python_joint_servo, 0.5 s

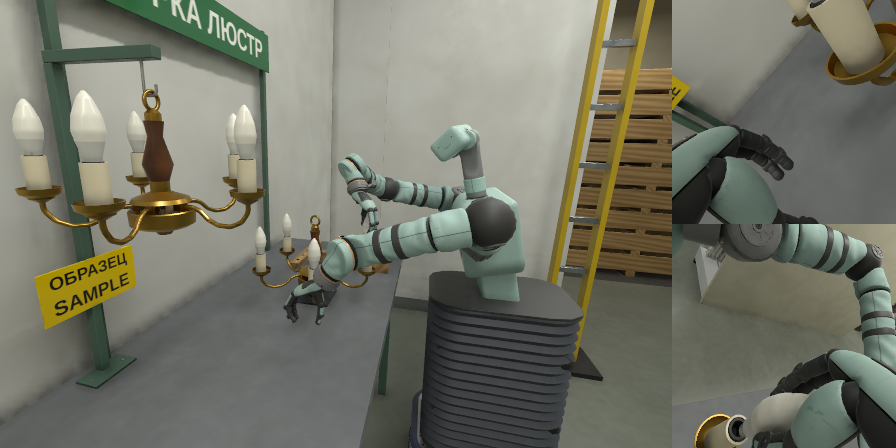R joints 114 11 -54 65 147 -101 -13, 406 194 242, -1 -1 -100, -60 80 0, 28, tips 13 18 104, 20 58 105, 5 59 105. L joints 49 113 -53 108 104 -38 30, 498 483 86, 0 -1 -100, -100 0 0, 45, tips 12 -10 104, 20 -68 105, 6 -68 105. Torso joints 154. Base. Camera 248 1170 498, 25 -94 -24, -97 -26 2
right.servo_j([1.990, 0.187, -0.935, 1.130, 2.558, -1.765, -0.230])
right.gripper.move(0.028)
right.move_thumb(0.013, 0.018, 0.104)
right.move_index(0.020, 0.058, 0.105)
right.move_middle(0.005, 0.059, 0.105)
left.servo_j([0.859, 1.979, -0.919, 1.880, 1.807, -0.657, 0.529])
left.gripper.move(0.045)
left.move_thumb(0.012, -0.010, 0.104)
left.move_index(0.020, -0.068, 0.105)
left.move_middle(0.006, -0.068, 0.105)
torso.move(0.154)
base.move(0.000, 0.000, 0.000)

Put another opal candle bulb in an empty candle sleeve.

right.servo_j([1.993, 0.155, -0.930, 1.100, 2.554, -1.771, -0.259])
right.gripper.move(0.014)
right.move_thumb(0.014, 0.027, 0.102)
right.move_index(0.019, 0.051, 0.104)
right.move_middle(0.006, 0.056, 0.104)
left.servo_j([0.859, 1.979, -0.919, 1.880, 1.808, -0.656, 0.527])
left.move_thumb(0.012, -0.011, 0.104)
left.move_index(0.020, -0.069, 0.105)
left.move_middle(0.005, -0.068, 0.105)
